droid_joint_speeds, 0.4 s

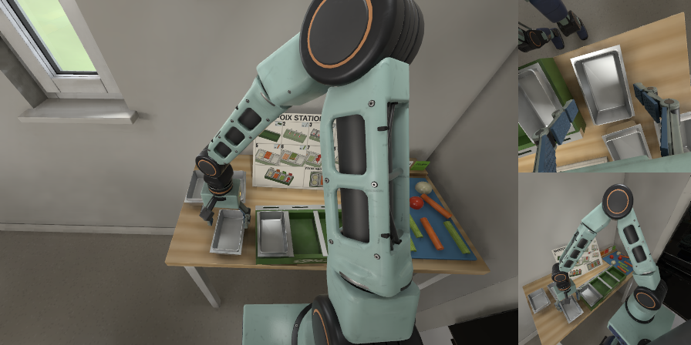R joints -3 33 38 123 -34 35 70, 353 231 957, -1 0 -100, 8 100 0, 103. Torso joints 443. Base. Camera -1 134 1578, 67 -1 -74, -1 -100 0

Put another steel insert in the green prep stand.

[-0.16, 0.16, -0.18, 0.00, -0.16, -0.16, 0.12, 0.27, 0.000, 0.000, 0.000, 0.000]
